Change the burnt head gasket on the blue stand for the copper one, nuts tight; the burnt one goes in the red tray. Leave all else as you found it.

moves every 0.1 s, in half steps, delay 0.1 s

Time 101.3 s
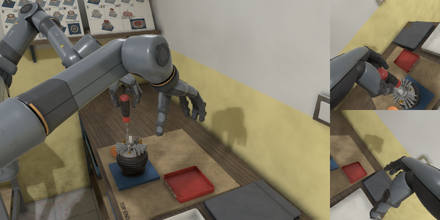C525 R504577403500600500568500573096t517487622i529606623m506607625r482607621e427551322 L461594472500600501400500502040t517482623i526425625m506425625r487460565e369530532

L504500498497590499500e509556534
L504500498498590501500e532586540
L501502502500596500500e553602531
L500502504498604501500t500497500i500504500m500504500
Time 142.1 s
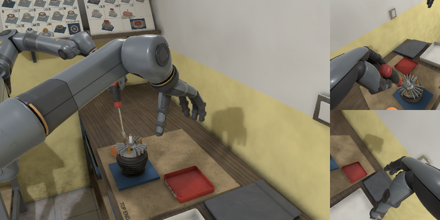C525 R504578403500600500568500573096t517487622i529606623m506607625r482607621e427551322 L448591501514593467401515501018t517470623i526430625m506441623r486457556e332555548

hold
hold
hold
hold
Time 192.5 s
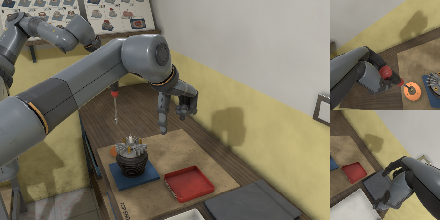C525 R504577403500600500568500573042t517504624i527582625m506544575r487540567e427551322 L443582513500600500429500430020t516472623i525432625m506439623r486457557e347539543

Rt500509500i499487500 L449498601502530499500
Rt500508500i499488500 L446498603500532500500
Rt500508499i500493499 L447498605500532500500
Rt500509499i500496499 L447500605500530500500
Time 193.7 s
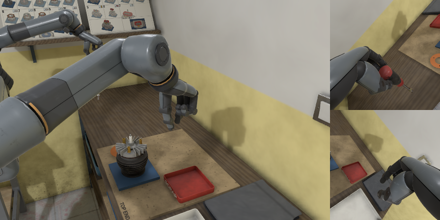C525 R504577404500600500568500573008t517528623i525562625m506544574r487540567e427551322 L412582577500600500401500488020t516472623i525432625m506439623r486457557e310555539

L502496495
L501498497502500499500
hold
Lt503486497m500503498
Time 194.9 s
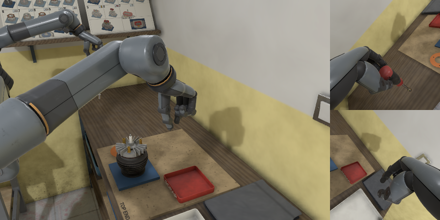C525 R502579406500600500573500568007t517530623i525562625m506544575r487540567e427551322 L412582577500600501401500488020t517472624i525432625m506440623r486457557e310555539

R448556582500552500500
R448560582500552500500
R449558579500552500500
R449556579502552499500e598552587
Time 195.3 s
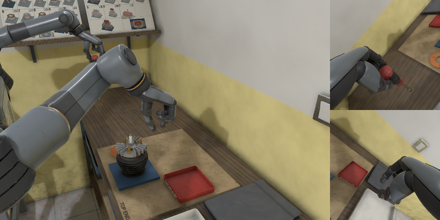C525 R491591423499600499593501536007t517530623i525562625m506544575r487540567e440558328 L412582577500600501401500488020t517472624i525432625m506440623r486457557e310555539

R450556581502552499500e593546607
R448556582500552500500
R446558583500552500500e566526635
R445558581500552500500e546500639
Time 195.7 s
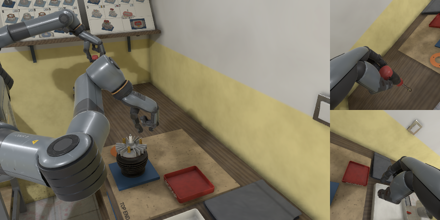C525 R480603441500600500600500498007t517530623i525562625m506544575r487540567e460568350 L412582577500600501401500488020t517472624i525432625m506440623r486457557e310555539

R447556580498552501500e528476639
R447558580498552501500e513470640
R448556577500552500500e497466635
R451556571502548499500e482464625
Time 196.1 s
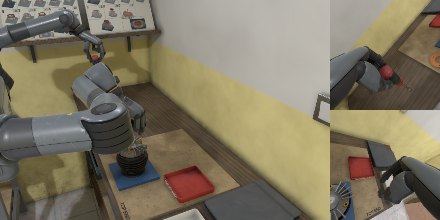C525 R469616459500600499592500460007t517530623i525562625m506544575r487540567e467566381 L412582577500600501401500488020t517472624i525432625m506440623r486457557e310555539

R457556561502540499500e474468606
R475554538501524502500e478478570
R491550514e486486534
R499530498503502501500e494490510
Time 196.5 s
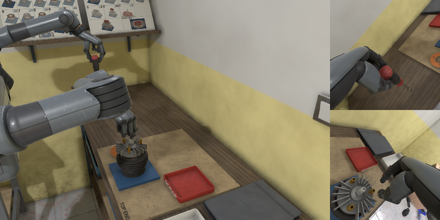C525 R461628472500600499577499436007t517530623i525562625m506544575r487540567e463559403 L412582577500600501401500488020t517472624i525432625m506440623r486457557e310555539

Re500500500 Lm500502500
hold
R500500500
Rt500502500i500498500
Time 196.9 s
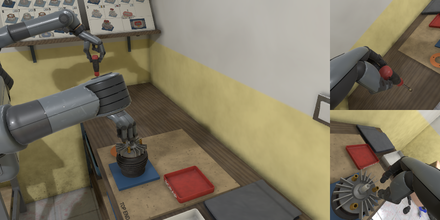C525 R461632472500600500576500435007t517530623i525562625m506544575r487540567e462558405 L412582577500600501401500489020t517472624i525432625m506440623r486457557e310555539

Rt500504500i500496500e496490505
R500502500i500495500
R499504498t500504500i500495500e494484505
R499504498t500503500i500495500e492480506
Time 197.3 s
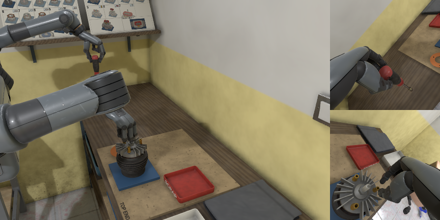C525 R461632472500600500576500435002t517533623i525559625m506544575r487540567e462557405 L412582577500600501401500488020t517472624i525432625m506440623r486457557e310555539

R500502500t500503500i500495500e492482506
R500504500t500503500i500495500e494486505
R500504500500502500500t500504500i500496500e494486505
Rt500504500e494488505
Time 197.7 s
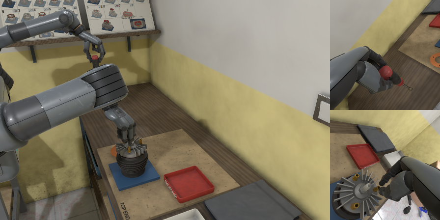C525 R461633472500600500576500435000t517536623i524553625m506544575r487540567e460553406 L412582577500600501401500488020t517472624i525432625m506440623r486457557e310555539

Rt500504500
R501500497t500501500i500498499
Rt500504499i499494498m500500499r500500499
Rt501508497i499490496m500500497r500500497
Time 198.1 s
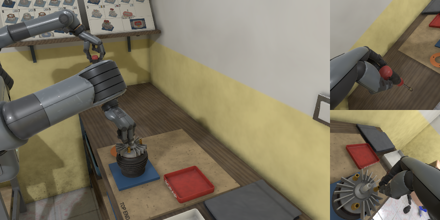C525 R461634472500600500576500434000t517539624i524552625m506544575r487540567e460552407 L412582577500600501401500488020t517472624i525432625m506440623r486457557e310555539

R500500500t500504499i499495499
Rm500500497r500500497
R498502501t501503499m500500497r500500497 Lt501486496
R500508500t501503499i500497499r500501498
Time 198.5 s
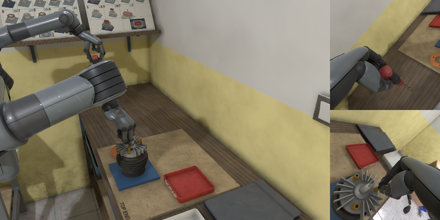C525 R461634472500600500576500434000t516539624i524550625m506544572r487540564e460552407 L412582577500600501401500488020t517472624i525432625m506440623r486457557e310555539

R499510498i500498499m500500499
R499510498
R500510500r500500501
R500512500t501503499i500501500m500500501
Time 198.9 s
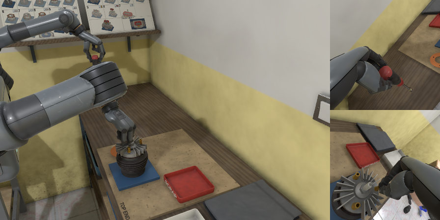C525 R461636472500600500576500434000t516538624i524548624m506544570r487541562e460553407 L412582577500600501401500488020t516472623i525432625m506439623r486457557e310555539

R500512500t501503499m500500502r500500502
R500500500m500500503r500500502
hold
R502500499
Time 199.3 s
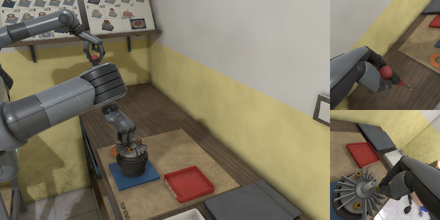C525 R461637472500600500576500435000t516537624i524548624m506544572r487541564e460554408 L412582577500600501401500488020t515472623i525432625m506439623r486457557e310555539

Lt504486497i499512497
hold
hold
hold
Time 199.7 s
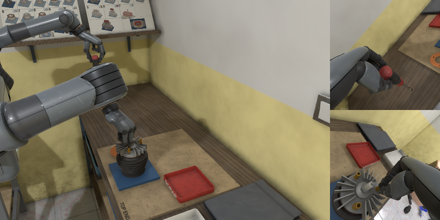C525 R461637472500600500576500435000t516538624i524548624m506544573r487541564e460554407 L412582577500600501401500488020t517472624i525432625m506440623r486457557e310555539

Ri500502500
hold
Rt500503499
hold
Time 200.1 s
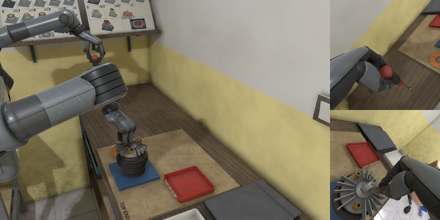C525 R461637472500600500576500435000t516538624i524548624m506544573r487541564e460554407 L412582577500600501401500488020t517472624i525432625m506440623r486457557e310555539

Rt500499499i500506501r500499501
R500498500t501494500i501512502m500500501r500499502
Rt501491500i502517502m500500502
R499498498i502518501
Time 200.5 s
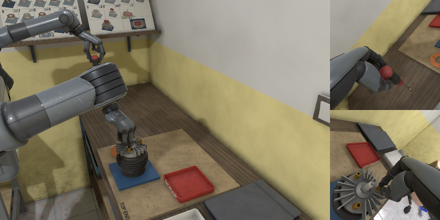C525 R461636472500600500576500435000t516534623i524553626m506544573r487540566e460554407 L412582577500600501401500488020t517472624i525432625m506440623r486457557e310555539

R499496498t500496500i501513499
Rt500499500i500503498 Lt502486496
Ri500497499
hold
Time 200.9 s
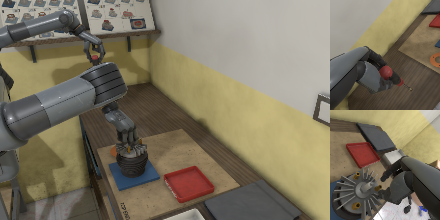C525 R461636472500600500576500434010t516529623i525566625m506544575r487540566e460553407 L412582577500600501401500488020t517472624i525432625m506440623r486457557e310555539

Rt501501500
Ri500499500
Ri500499500
hold
hold
R501500497
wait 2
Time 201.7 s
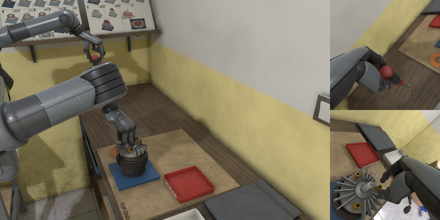C525 R461636472500600500576500435007t517530623i525563625m506544575r487540566e460553407 L412582577500600501401500488020t516472624i525432625m506440623r486457557e310555539

R500502500
R499512498
R499522498t500502500i500498500
R501518497t500504500i500496500
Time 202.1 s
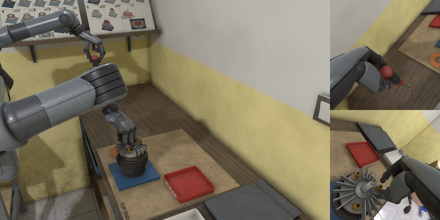C525 R461638471500600500576500435007t517530623i525563625m506544575r487540566e460554407 L412582577500600501401500488020t516472624i525432625m506440623r486457557e310555539

R502506499t500504500i500496500
Rt500499500i500495500
Ri499495500
Ri499495500
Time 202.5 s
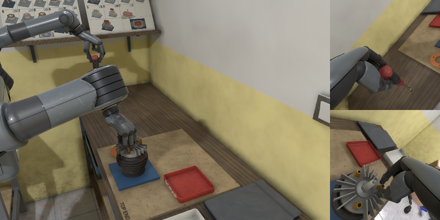C525 R461639471500600500576500435003t517531624i524558625m506544575r487540566e460555408 L412582577500600501401500488020t516472624i525432625m506440623r486457557e310555539

Rt500503500i500498499
Rt501507498i500495497m500500498r500500499
Rt501511497i499492496m500500497r500500497
Rt501511497i499491497m500500497
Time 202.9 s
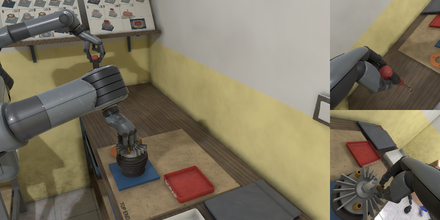C525 R461639471500600500576500435002t517531623i524556624m506544574r487540566e460555408 L412582577500600501401500488020t516472624i525432625m506440623r486457557e310555539

Ri499491497m500500497r500500497
Rm500500497r500500497
Rt502511497m500500497r500500497
Rm500500497r500500497
